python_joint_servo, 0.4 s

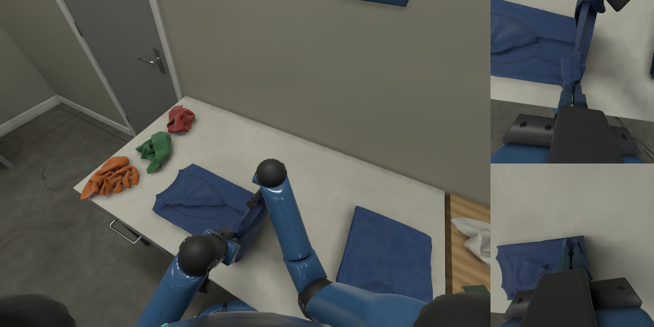R joints -24 10 118 -14 -105 45, 514 -82 1008, 42 -7 -91, -44 -89 -13, 8. L joints -40 -19 146 -5 -99 8, 318 42 1007, 40 -23 -89, -49 -87 0, 7. Torso joints 735. Base. Head 0 52. Camera 105 -1 1654, 62 0 -79, 0 -100 0
right.servo_j([-0.415, 0.168, 2.051, -0.246, -1.838, 0.789])
right.gripper.move(0.008)
left.servo_j([-0.691, -0.336, 2.548, -0.082, -1.735, 0.144])
left.gripper.move(0.007)
torso.move(0.735)
base.move(0.000, 0.000, 0.000)
head.move(-0.002, 0.907)

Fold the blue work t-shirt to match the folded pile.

right.servo_j([-0.416, 0.167, 2.051, -0.247, -1.837, 0.789])
right.gripper.move(0.004)
left.servo_j([-0.690, -0.338, 2.549, -0.081, -1.734, 0.143])
base.move(0.055, 0.098, -0.001)
